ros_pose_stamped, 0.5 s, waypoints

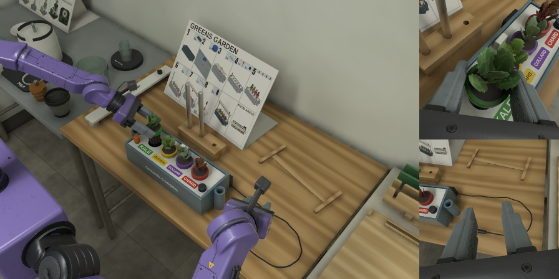R 453 -425 308, 73 30 -62, 37 -93 0, 32. L 534 67 151, 45 -66 -60, -83 -56 1, 53. Base. Camera -16 -757 1133, 47 49 -73, 72 -70 0
right_pose: {position: {x: 0.4534, y: -0.4248, z: 0.3083}, orientation: {x: -0.883, y: -0.170, z: -0.429, w: 0.085}}
right_gripper: {position: 0.0321}
left_pose: {position: {x: 0.5336, y: 0.0669, z: 0.1508}, orientation: {x: 0.791, y: -0.418, z: 0.394, w: 0.212}}
left_gripper: {position: 0.0527}
base: {forward: 0.0000, left: 0.0000, turn_left: 0.000}

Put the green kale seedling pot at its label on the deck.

right_pose: {position: {x: 0.4530, y: -0.4249, z: 0.3085}, orientation: {x: -0.883, y: -0.170, z: -0.429, w: 0.085}}
left_pose: {position: {x: 0.5340, y: 0.0661, z: 0.1289}, orientation: {x: 0.791, y: -0.418, z: 0.394, w: 0.212}}
left_gripper: {position: 0.0495}
